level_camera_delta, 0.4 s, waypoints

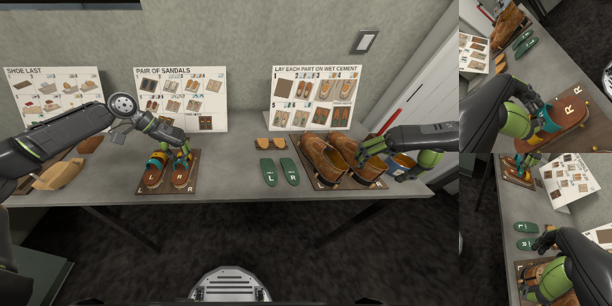R 356 287 223, -1 100 1, -82 -1 57, 61, tips 15 8 124, 24 85 125, 7 85 125, -10 40 66, -22 40 59. L -179 401 364, 0 100 1, -100 1 -4, 11, tips 14 -33 124, 24 -61 126, 6 -57 124, -10 -40 62, -22 -39 56. Base. Head 0 46. Camera 1392, 0 72 70, 100 0 0

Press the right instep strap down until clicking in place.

R500500501500500500501t500500500i500500500m500501500r500500500l500500500 L499517499499500501489t502493498i499505499m500500500r500499498l500499498 B500500500
